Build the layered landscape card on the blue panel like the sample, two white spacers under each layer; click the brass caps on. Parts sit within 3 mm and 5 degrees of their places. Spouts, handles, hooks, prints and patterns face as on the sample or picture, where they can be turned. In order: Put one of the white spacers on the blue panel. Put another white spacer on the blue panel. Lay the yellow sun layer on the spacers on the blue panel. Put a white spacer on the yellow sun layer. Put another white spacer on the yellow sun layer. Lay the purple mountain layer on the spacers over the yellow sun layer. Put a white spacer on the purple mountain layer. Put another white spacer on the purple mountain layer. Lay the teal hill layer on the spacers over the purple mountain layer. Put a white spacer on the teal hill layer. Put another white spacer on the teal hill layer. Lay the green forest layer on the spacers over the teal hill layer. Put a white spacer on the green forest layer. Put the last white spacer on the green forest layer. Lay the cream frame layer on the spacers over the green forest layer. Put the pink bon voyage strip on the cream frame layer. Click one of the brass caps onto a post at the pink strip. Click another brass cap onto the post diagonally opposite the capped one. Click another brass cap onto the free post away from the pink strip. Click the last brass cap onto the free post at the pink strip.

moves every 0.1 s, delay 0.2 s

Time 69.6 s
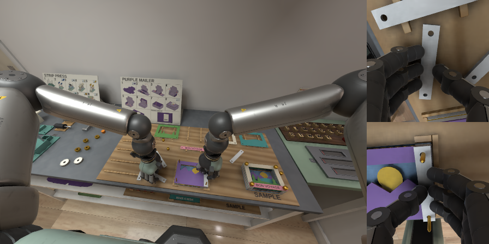C543 R529637312500600500599500488000t500490645i523508647m500508647r477508647e593531304 L468643313500600500545500589009t500514645i523488647m500488646r477488647e403537314

Rt500492500i500508500m500508500r500508500 L501500499t500496500i500505500m500505500r500505500
Lt500496500i500505500m500505500r500505500
Lt500496500r500501500
Ri500501500r500501500 Lt500498499i500502499m500501499r500502499
Lt500495497i500503498m500502498r500503498
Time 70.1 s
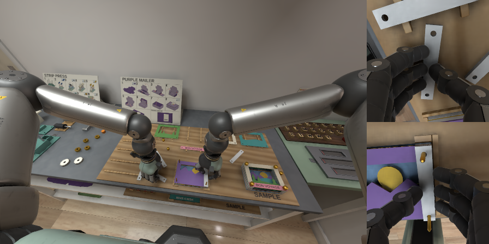C543 R529637312500600501599500488014t500484645i523515647m500515647r477515647e593531304 L468643313499600500545500589000t500510645i523492647m500492647r477492647e403537315

Lt500492496i500505498m500504498r500505498
L501501499500500499500i500505498m500504498r500505498
hold
hold
R502489500500503500500t500497500i500503500m500503500r500503500 L501499499
R506478503500507500500t500493500i500507500m500506500r500507500 L501497499
